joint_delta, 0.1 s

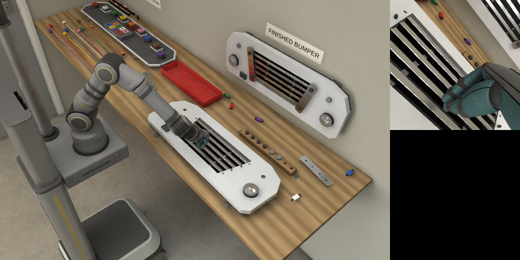R joints 41 27 -12 109 65 37 -102, 409 -293 89, 0 -1 -100, 100 0 0, 0, tips 12 37 104, 20 43 105, 6 43 106. Torso joints 573. Base. Camera -224 -1059 1162, 44 56 -70, 78 -62 0

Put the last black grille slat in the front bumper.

R497509499491496501509500t500504499i500498500m500498499 B500500500
